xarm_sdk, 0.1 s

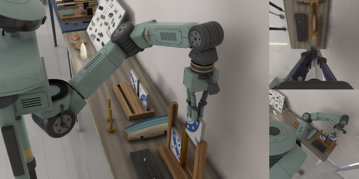R 630 -219 304, 0 0 -100, 100 1 0, 11. Base. Camera 209 -955 916, 25 80 -54, 95 -30 0
arm.set_servo_cartesian([629.8, -219.1, 304.0, -179.7, 0.1, 90.3])
arm.set_gripper_position(81)
base.move(0.0, 0.0, 0.0)

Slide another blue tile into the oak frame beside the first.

arm.set_servo_cartesian([630.5, -218.9, 254.1, -179.6, 0.1, 90.3])
arm.set_gripper_position(0)
base.move(-0.2, 0.3, 0.0)
